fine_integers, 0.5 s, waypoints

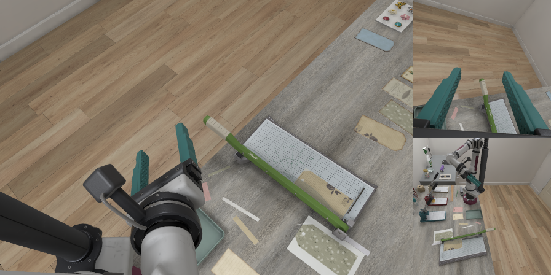R 160 202 408, -18 86 -48, 84 39 38, 62. Camera 246 -2 792, -5 49 -87, 100 -1 -6
15950,20174,40823,-10047,-20369,-10604,6200

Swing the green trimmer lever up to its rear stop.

19830,30429,23722,-8253,-23550,-12441,6200
